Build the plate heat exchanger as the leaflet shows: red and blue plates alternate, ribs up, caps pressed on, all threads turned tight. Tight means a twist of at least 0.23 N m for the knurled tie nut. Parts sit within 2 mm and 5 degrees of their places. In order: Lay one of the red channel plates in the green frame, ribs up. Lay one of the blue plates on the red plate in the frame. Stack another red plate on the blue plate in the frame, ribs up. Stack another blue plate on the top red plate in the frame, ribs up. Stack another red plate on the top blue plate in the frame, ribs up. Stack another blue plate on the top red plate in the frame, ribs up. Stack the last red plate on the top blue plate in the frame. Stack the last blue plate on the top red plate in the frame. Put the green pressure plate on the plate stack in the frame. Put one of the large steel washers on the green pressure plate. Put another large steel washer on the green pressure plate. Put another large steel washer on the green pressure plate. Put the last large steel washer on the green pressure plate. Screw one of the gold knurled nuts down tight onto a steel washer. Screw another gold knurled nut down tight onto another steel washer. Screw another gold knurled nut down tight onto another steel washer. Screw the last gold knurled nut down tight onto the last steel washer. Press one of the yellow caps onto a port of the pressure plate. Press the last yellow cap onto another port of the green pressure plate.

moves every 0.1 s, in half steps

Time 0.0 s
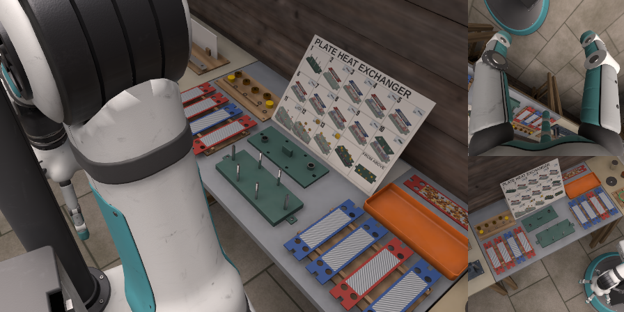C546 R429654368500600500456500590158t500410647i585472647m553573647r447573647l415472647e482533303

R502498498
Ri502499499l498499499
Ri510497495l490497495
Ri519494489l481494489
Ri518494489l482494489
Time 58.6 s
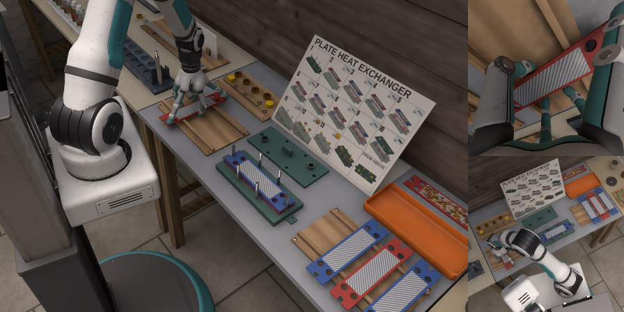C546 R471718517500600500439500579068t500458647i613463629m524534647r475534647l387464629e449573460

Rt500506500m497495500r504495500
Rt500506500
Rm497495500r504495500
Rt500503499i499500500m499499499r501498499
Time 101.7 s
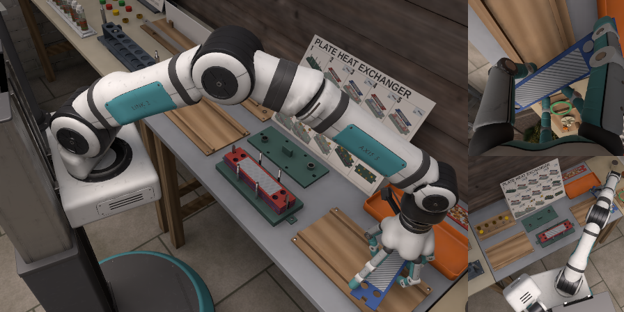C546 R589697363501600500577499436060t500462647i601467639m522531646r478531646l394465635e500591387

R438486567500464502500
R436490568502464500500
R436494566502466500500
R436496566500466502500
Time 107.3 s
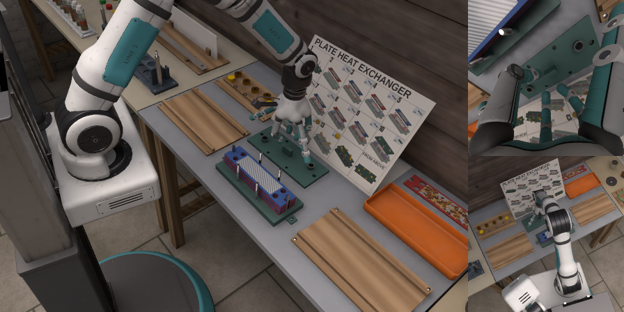C546 R545702465500600500577501563035t500476646i613463629m516522647r485520647l387463629e478571431

R510532514t500503500m497496500r503496500
R502518500t500501500m500499500r501499500
Rt500506497i499501501m497496497r504494497l501501501
Rt500501500i500500499m499499500r501499500l500500499
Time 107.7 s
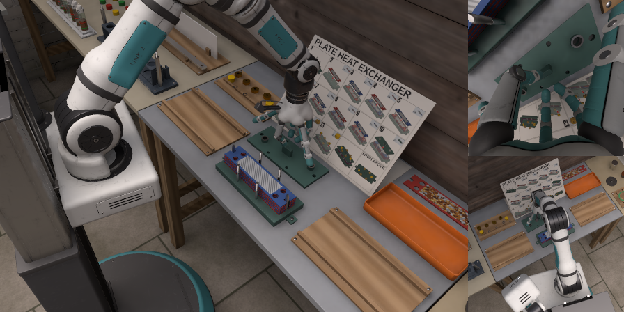C546 R546707467500600500577500563027t500479646i613463629m513518646r488517646l387463629e481574433

Rt500504499i499500500m498497499r502497499l501500500
R498500498t500507497i496501503m496494497r504495497l504501504
Rt500499501i501500499m500500501r499501501l499500499
R498504498
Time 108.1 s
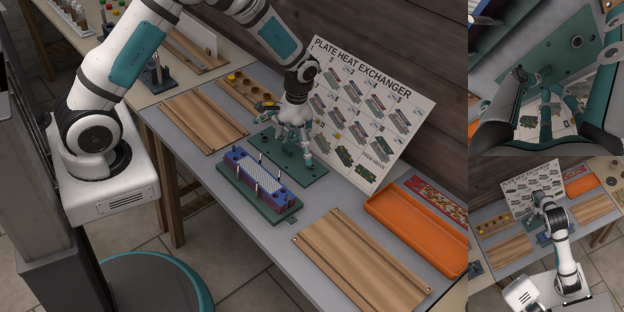C546 R546707467500600500577500563015t500485644i610464631m510513644r491513644l389464631e481574433

R498514498r497504502
R500526498l498499498
R500534498l498499498
R498530498
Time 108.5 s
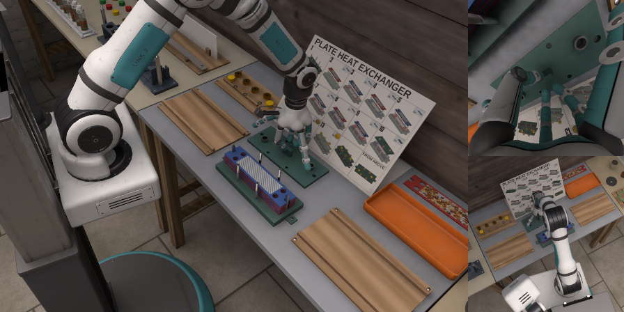C546 R546712467500600500577500563024t500480647i612464629m512516647r488516646l391465633e483576434

R498522498l496499496
R498512498
hold
Rl498499498
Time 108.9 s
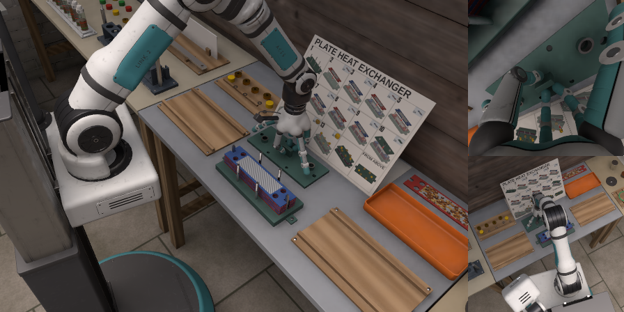C546 R546716467500600500577500563024t500480647i612464629m512516647r488516646l391465633e485578435

R500498498t500502500m499498500r501499500l497499497
Rt500505500m497496500r503496500
Rt500505500
Rt500505500m497495500r503496500
Rt500500499m497495500r503496500
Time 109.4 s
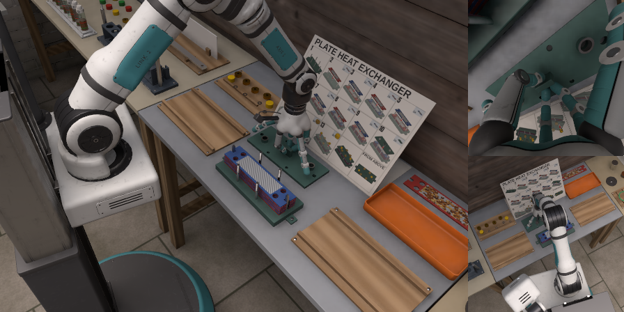C546 R546716467500600500577500563016t500484647i612464629m509513647r490513647l391465633e485578435

Rm497495500r503496500
Rm496495500r503496500
Rm496495499r503496500
Rm499499499r504495500
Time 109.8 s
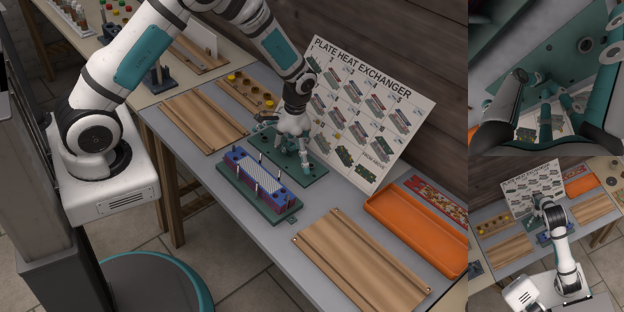C546 R546716467500600500577500563011t500483646i612464629m507509648r493509647l391465633e485578435

Rr505494501
Rt500506498m494493496r505495496
Rt500517490i498500502m488484488r511486487l499500499
Rt500527481i496501503m482477480r516478477l502501502
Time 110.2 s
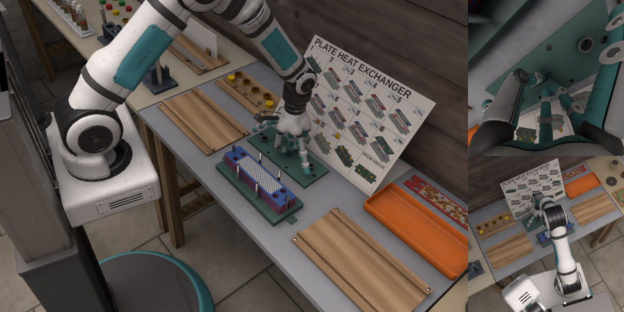C546 R546716467500600500577500563008t500484646i612464629m506507648r494508648l391465633e485578435

Rt500528479i494502505m481476477r517477476l505501504
Ri494502505m482476478r517477478l506502504
Ri494502505l506502504
Ri494502504l505502504
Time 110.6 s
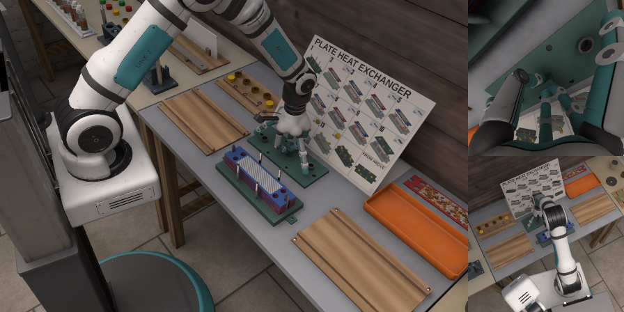C546 R546716467500600500577500563006t500485645i606466635m505507647r494507647l398467638e485578435

Ri494502504l507502504
Ri494502504l507502504
Ri495502503l503501502
Ri495502503l504501502
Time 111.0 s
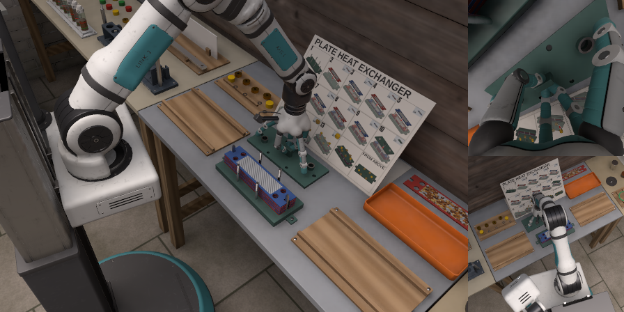C546 R546716467500600501577500563006t500485645i599468639m505507647r494507647l405469642e485578435

R499496496498500500500i495502503l504501502
R501496494l503501501
R501494494500500500500i497501502r516478479l503501501
Ri497501502l503501501
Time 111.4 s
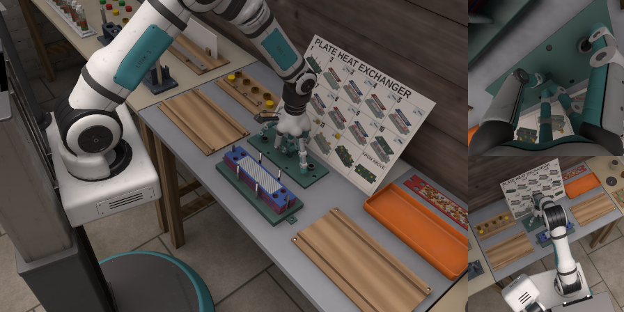C546 R546716467500600500577500564006t500485645i594470642m505507647r494507647l408470644e485578435

Ri497501502
Ri496501502
R498488500
R498474498
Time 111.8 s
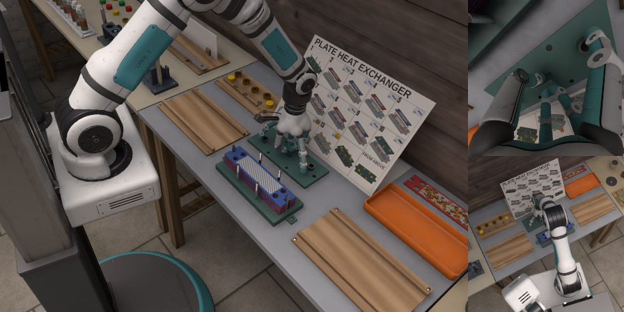C546 R546715467500600500577500564006t500485645i590471644m505507647r494507647l410471645e485578435

R498456498
R499434496
R495424493
R490426486
